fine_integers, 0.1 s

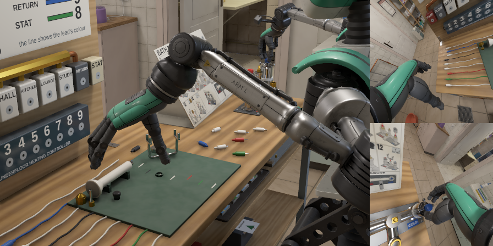R 510 -720 167, -1 0 -100, 72 -69 0, 32, tips 15 23 125, 24 70 125, 6 71 126, -10 40 64, -22 40 58. L 312 494 273, 1 0 -100, -88 -47 -1, 96, tips 15 12 123, 21 -106 124, 4 -106 125, -13 -107 122, -28 -104 102. Base. Camera -159 1139 648, 46 -81 -36, -87 -49 0
50956,-71982,16741,-28867,-12372,132,3243,1517,2264,12454,2421,6959,12496,630,7056,12567,-964,4009,6427,-2154,3997,5755,31181,49360,27339,-26938,16075,-125,9600,1503,1198,12309,2110,-10567,12423,399,-10621,12529,-1255,-10690,12154,-2814,-10438,10222,0,0,0

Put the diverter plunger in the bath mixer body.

50967,-71986,16907,-28865,-12373,134,3278,1500,2283,12454,2418,6975,12494,627,7068,12565,-964,4009,6627,-2159,3999,5891,31191,49372,27336,-26939,16076,-126,9600,1503,1197,12309,2111,-10564,12424,399,-10617,12531,-1255,-10692,12153,-2813,-10436,10223,1,4,2
